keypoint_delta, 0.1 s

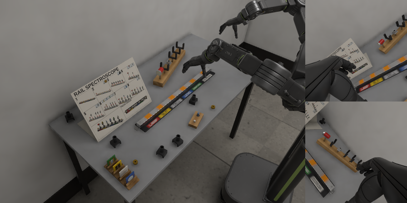R 448 791 1353, 0 100 0, -86 0 51, 81, tips 13 -10 103, 18 89 104, 3 90 105, -11 90 102, -24 88 86. L 201 769 966, 0 100 0, 86 0 -51, 81, tips 13 10 103, 18 -89 104, 3 -90 105, -11 -90 102, -24 -88 86. Base. Camera 1113, 0 71 71, 100 1 0

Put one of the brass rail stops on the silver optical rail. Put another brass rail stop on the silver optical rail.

R500500501499501499499501499 L500500501499500499499500499 B520546473
